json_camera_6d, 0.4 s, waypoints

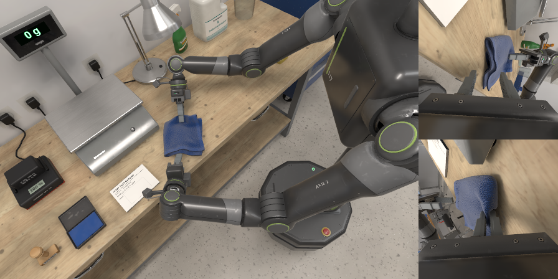R -111 -82 1006, 7 97 24, 3 -24 97, 7. L -103 85 888, 1 -48 88, -8 -87 -48, 47. Camera 1743, -8 -51 -85
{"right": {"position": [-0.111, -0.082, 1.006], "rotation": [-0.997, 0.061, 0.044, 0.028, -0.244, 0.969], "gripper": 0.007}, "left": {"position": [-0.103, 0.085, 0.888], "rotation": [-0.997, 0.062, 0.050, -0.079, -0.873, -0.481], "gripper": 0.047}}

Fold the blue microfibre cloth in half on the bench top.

{"right": {"position": [-0.110, -0.082, 1.005], "rotation": [-0.997, 0.061, 0.047, 0.031, -0.246, 0.969], "gripper": 0.005}, "left": {"position": [-0.104, 0.061, 0.909], "rotation": [-0.997, 0.061, 0.046, -0.076, -0.871, -0.485], "gripper": 0.047}}
